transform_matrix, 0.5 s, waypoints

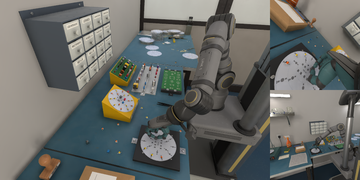R 324 348 27, 1 0 -100, 100 -3 1, 3, tips 14 26 90, 15 47 92, 6 36 58. Base. Camera 325 704 488, 18 -80 -58, -97 -22 1
matrix: 0.027 1.000 0.005 0.324 1.000 -0.027 -0.003 0.348 -0.003 0.005 -1.000 0.027; gripper: 0.003; thumb: 0.014 0.026 0.090; index: 0.015 0.047 0.092; middle: 0.006 0.036 0.058
base: 0.000 0.000 0.000

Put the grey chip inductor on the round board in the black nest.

matrix: 0.044 0.999 0.006 0.324 0.999 -0.044 -0.004 0.348 -0.004 0.006 -1.000 0.017; gripper: 0.000; thumb: 0.015 0.028 0.089; index: 0.016 0.045 0.090
